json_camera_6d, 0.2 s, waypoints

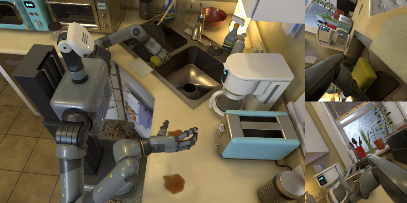R 101 97 774, 58 -44 68, 81 24 -54, 96, tips 17 -13 122, 29 106 124, 6 107 125, -18 107 121. L 48 -284 1332, 46 31 83, -63 -55 55, 92, tips 17 8 124, 29 -101 124, 6 -101 125, -17 -101 121. Camera 1824, 0 -61 -79
{"right": {"position": [0.101, 0.097, 0.774], "rotation": [-0.072, -0.866, -0.494, 0.810, 0.238, -0.536], "gripper": 0.096, "thumb": [0.017, -0.013, 0.122], "index": [0.029, 0.106, 0.124], "middle": [0.006, 0.107, 0.125], "ring": [-0.018, 0.107, 0.121]}, "left": {"position": [0.048, -0.284, 1.332], "rotation": [-0.630, 0.774, 0.059, -0.625, -0.551, 0.553], "gripper": 0.092, "thumb": [0.017, 0.008, 0.124], "index": [0.029, -0.101, 0.124], "middle": [0.006, -0.101, 0.125], "ring": [-0.017, -0.101, 0.121]}}

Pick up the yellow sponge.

{"right": {"position": [0.101, 0.097, 0.774], "rotation": [-0.072, -0.866, -0.494, 0.810, 0.238, -0.536], "gripper": 0.096, "thumb": [0.017, -0.013, 0.122], "index": [0.029, 0.106, 0.124], "middle": [0.006, 0.107, 0.125], "ring": [-0.018, 0.107, 0.121]}, "left": {"position": [0.047, -0.284, 1.333], "rotation": [-0.630, 0.774, 0.058, -0.625, -0.550, 0.553], "gripper": 0.092, "thumb": [0.017, 0.008, 0.124], "index": [0.029, -0.101, 0.125], "middle": [0.006, -0.102, 0.125], "ring": [-0.018, -0.101, 0.121]}}
